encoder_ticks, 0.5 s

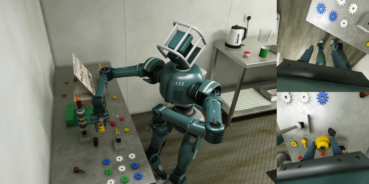R joints 81 47 -86 94 -97 88 152, 494 -238 146, 1 -1 -100, 97 -26 1, 46. L joints 96 37 -97 125 -89 84 -107, 343 102 190, 0 0 -100, -25 -97 0, 60. Torso joints 429. Base. Camera 1082 717 1157, -57 -60 -56, -72 69 0
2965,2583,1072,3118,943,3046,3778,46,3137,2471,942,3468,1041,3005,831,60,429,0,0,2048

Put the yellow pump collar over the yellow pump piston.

2945,2843,1095,3292,966,3042,3684,38,3137,2470,942,3468,1040,3005,831,60,429,0,0,2048
